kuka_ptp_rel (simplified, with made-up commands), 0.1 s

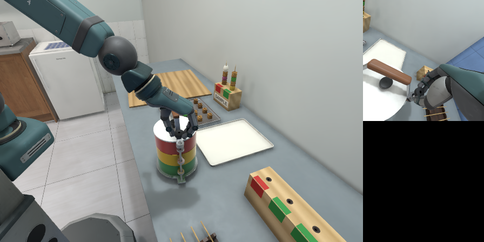R joints 87 15 115 13 1, 100 -533 1063, 1 -1 -100, 4 -100 1, 18, tips 15 29 124, 24 63 125, 7 61 125. Torso joints 665. Base. Camera -285 -603 1382, 80 13 -58, 14 -99 -2

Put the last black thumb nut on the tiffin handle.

PTP_REL {A1 0.07, A2 0.22, A3 0.21, A4 -0.43, A5 -0.06}
GRIP(3.1)
